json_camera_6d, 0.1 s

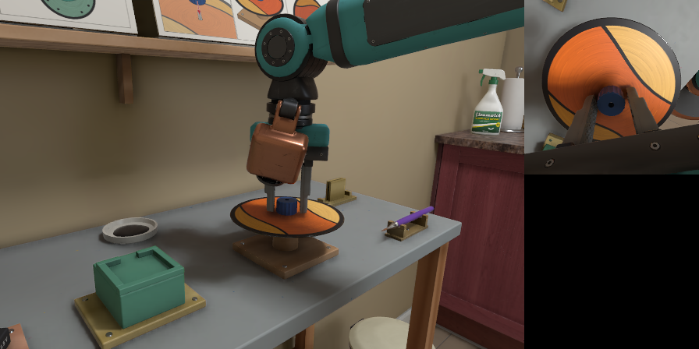R 38 44 562, -2 97 25, 99 5 -10, 39. Camera 265, 2 -97 -25
{"arm": {"position": [0.038, 0.044, 0.562], "rotation": [0.108, -0.246, 0.963, 0.994, 0.045, -0.099], "gripper": 0.039}}

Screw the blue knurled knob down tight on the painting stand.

{"arm": {"position": [0.038, 0.044, 0.563], "rotation": [-0.451, -0.231, 0.862, 0.892, -0.096, 0.441], "gripper": 0.039}}
